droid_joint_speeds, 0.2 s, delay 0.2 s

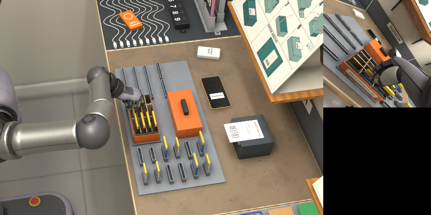R joints 108 21 70 113 59 76 -80, 481 50 86, 5 -1 -100, 100 -3 5, 2, tips 12 32 105, 20 46 105, 5 47 105, -9 34 48. Torso joints 698. Base. Camera 309 -1100 1433, 15 64 -76, 98 -20 3

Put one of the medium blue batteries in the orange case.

[0.00, 0.00, 0.00, 0.00, 0.00, 0.00, 0.00, 0.96, -0.005, 0.004, 0.000, 0.000, 0.000, 0.000, 0.005, 0.002, 0.000, 0.000, 0.000, 0.000, 0.000, 0.000, 0.000, 0.00]
